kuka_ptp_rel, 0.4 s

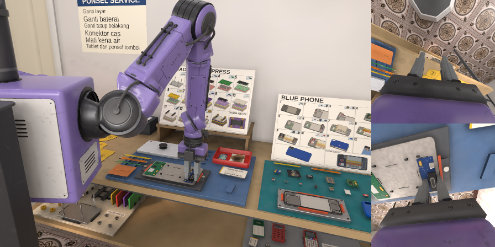R joints 154 30 -24 128 132 24 16, 341 -408 43, 1 1 -100, -31 -95 -1, 22. L joints 113 37 70 132 75 88 -115, 327 72 141, 0 0 -100, 0 100 0, 40. Torso joints 772. Camera -515 -398 527, 95 2 -32, 2 -100 1

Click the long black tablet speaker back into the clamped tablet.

R: PTP_REL {A1 3.03, A2 -0.08, A3 -1.40, A4 -0.82, A5 2.23, A6 3.36, A7 1.96}
R: GRIP(22.7)
L: PTP_REL {A1 0.00, A2 -0.05, A3 0.02, A4 0.08, A5 -0.04, A6 0.00, A7 0.14}
